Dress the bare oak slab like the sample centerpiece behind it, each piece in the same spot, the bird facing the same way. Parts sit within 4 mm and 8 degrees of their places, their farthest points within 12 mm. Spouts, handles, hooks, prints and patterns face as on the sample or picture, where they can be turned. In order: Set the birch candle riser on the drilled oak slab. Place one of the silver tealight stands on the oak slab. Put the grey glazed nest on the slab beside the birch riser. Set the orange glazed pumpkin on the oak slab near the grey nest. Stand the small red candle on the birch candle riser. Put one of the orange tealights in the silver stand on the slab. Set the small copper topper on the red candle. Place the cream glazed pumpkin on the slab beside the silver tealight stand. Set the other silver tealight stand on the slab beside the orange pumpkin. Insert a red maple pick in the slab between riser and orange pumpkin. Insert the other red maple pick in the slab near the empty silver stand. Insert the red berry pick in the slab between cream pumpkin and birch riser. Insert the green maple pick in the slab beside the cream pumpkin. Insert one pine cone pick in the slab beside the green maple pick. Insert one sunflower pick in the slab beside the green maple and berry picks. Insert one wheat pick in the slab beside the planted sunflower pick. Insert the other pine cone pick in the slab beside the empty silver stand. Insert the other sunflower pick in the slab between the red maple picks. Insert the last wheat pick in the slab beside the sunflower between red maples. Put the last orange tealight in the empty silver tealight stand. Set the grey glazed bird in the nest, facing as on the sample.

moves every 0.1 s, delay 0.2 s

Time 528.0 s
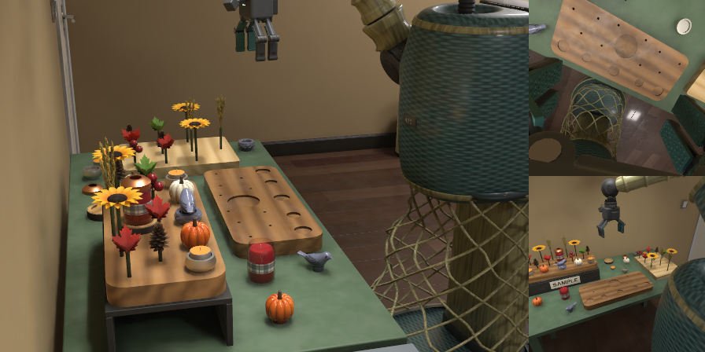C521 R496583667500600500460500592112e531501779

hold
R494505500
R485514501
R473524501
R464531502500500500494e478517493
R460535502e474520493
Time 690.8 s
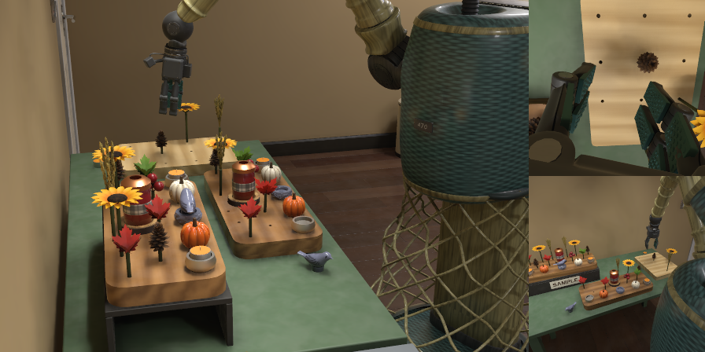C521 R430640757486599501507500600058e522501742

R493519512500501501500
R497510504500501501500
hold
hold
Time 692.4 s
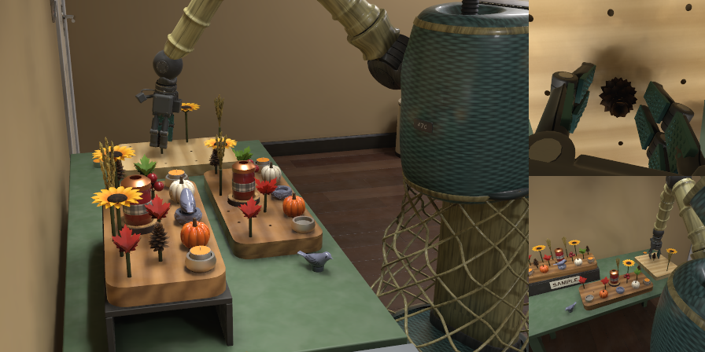C521 R422667766486599502511500599058e503516749

R501499500500500500460
R501500500500500500460
R500500500500500500460
R500499499500500500460
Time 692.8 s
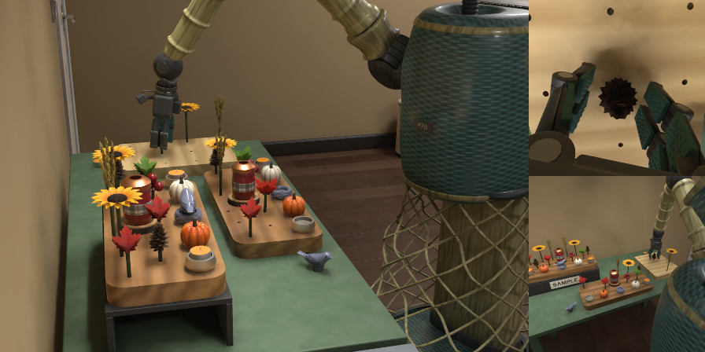C521 R423668766486599502511500599046e503516749

R500500499500500500490
R501500500500500500490
R501499500500500500490
hold
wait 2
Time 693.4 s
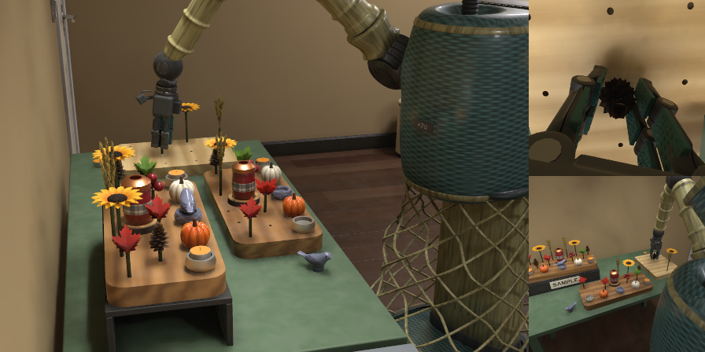C521 R423668766486599502511500599035e503516749

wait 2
R500489499
R500478498
R500470493500498500500
R500468484500496500500
R498472468500493500500
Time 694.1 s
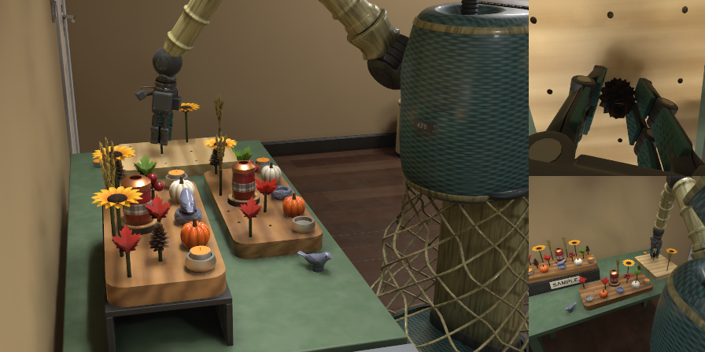C521 R422662766486599502511500599035e507512747

R497477455500490500500
R497479449500488500500
R497479447500488500500e513494477
R497480448500488500500e513496478
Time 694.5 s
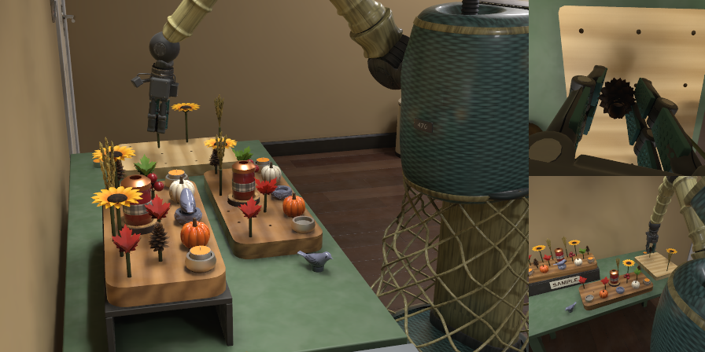C521 R422650751486599500499500600035e515507740

R499482448500487500500e512496482
R501482447499487500500e512496484
R504483447499487500500
R509486447499487500500
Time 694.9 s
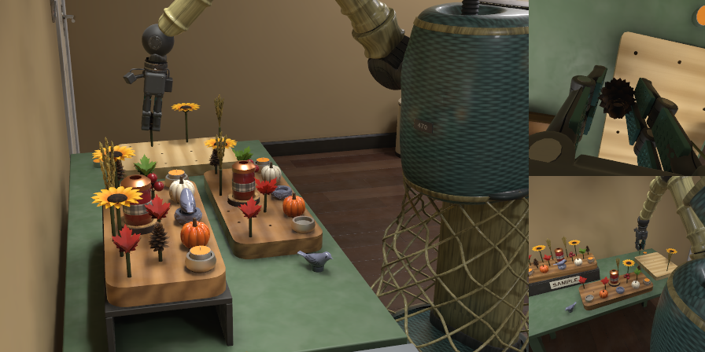C521 R421641728486599498480499598034e520506730

R512488447499487500500
R516491448500488500500
R519493449500488500500
R522495449499487500500
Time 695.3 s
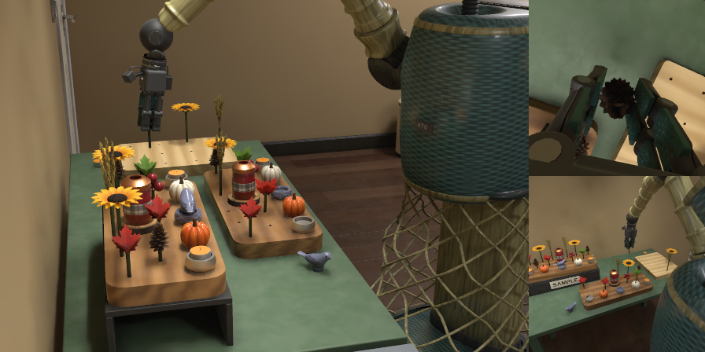C521 R425636704487599495461499592034e526504723

R525497451499487499500
R528499453499488499500
R530501454500488500500
R533502455500487500500e516498484
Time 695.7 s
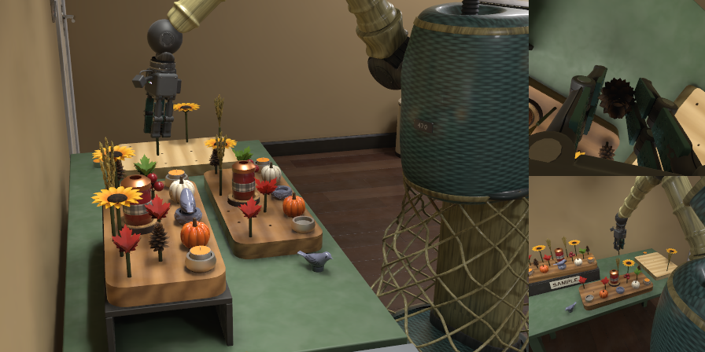C521 R436634682488599493444500583034e532503717

R535503457499487500500e515498486
R538505460499488499500
R540507463500488499500
R542508466500487500500
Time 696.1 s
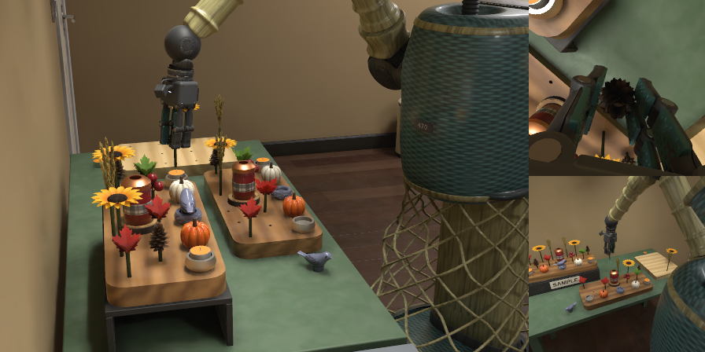C521 R451635663489599490429499571034e540502710

R545509468499487500500
R546510472499487499500
R547512475500488499500
R548514476500488499500
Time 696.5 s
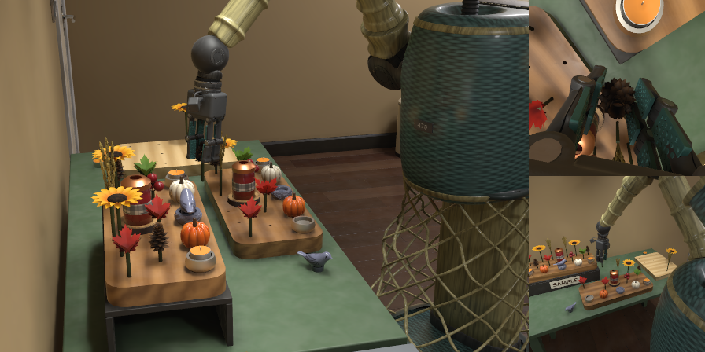C521 R470639648491599489417499555034e546500706

R549514477500488499500
R549513479499488500500
R546513480499488500500e513500490
R533515485500491499500
